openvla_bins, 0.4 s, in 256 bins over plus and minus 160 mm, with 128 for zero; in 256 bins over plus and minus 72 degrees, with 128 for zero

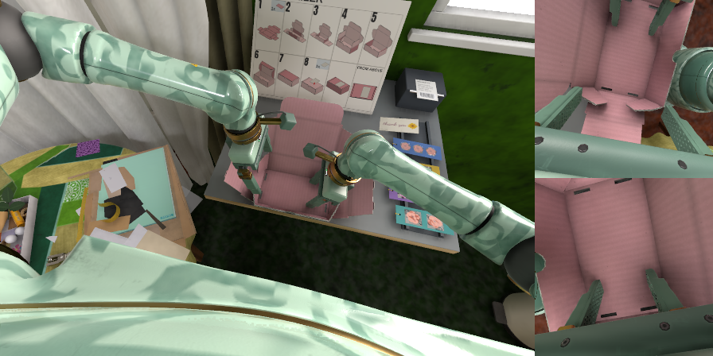R 120 38 617, -32 40 86, 21 -85 47, 60. L -13 -25 556, 23 53 82, -22 85 -48, 110. Base. Camera 1373, 0 -49 -87

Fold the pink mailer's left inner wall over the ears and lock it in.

129 122 119 128 129 128 138 119 123 124 126 127 118 255 128 128 128
